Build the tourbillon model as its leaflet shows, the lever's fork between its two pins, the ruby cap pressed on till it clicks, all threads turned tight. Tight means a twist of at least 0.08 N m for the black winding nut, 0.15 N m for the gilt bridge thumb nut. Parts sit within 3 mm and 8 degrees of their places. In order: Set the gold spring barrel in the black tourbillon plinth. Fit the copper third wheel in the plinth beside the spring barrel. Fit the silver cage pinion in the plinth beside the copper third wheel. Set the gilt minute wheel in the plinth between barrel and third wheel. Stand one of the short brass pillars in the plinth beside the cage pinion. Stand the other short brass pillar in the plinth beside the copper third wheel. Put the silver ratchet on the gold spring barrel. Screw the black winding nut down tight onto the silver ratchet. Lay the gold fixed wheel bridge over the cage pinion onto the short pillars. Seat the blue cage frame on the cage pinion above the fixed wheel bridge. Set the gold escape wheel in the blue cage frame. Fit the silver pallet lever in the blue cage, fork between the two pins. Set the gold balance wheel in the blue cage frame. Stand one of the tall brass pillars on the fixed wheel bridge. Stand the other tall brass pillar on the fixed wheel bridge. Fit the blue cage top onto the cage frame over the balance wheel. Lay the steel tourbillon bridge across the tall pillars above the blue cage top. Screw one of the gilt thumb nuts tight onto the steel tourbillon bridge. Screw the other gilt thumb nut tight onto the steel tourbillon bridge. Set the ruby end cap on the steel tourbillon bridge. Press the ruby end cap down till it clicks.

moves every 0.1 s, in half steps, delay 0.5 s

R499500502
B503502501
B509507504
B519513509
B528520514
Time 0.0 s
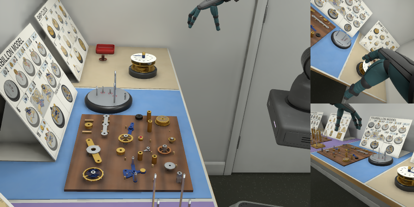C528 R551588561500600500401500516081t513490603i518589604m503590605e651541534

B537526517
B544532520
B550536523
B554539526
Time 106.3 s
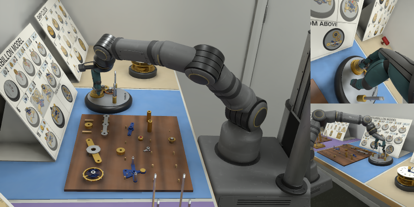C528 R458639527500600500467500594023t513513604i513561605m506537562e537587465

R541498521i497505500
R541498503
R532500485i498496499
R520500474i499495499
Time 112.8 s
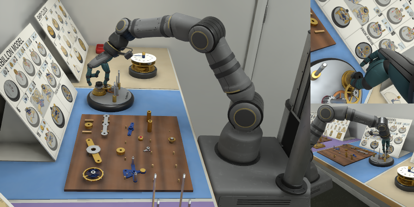C528 R459638538500600500404500474026t513513604i513566605m506537562e545577502

R500496504500546500500
R501496503500546500500
R500496504500548500500
R502498505500548500500
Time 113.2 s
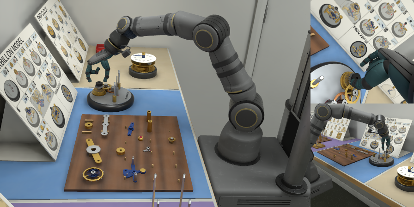C528 R459635538500600500400500493026t513513604i513566605m506537562e548575498

R502498505501548498500
R503498504501548498500
R500498504501548498500
R500500504500548500500
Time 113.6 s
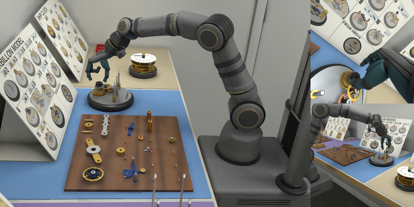C528 R459635539500600500402500517026t513513604i513566605m506537562e549574494

R500500504500548500500
R502500505502548501500
R503500504502548501500e475518456
R502502505502548501500
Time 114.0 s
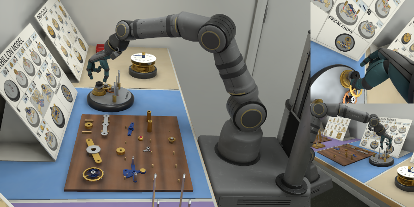C528 R459635540500600500408500539026t513513604i513566605m506537562e549573491

R501502503500548500500
R501502503500548500500
R501502503500548500500
R499502502501546498500
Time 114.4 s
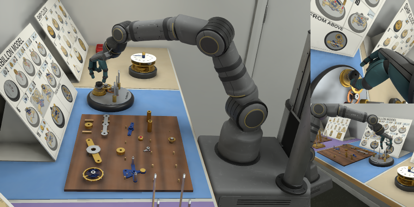C528 R459635540500600499421501561026t513513604i513566605m506537562e547575486

R499502502501542498500
R499502502501540498500
R499504502502540501500
R499514502502536501500
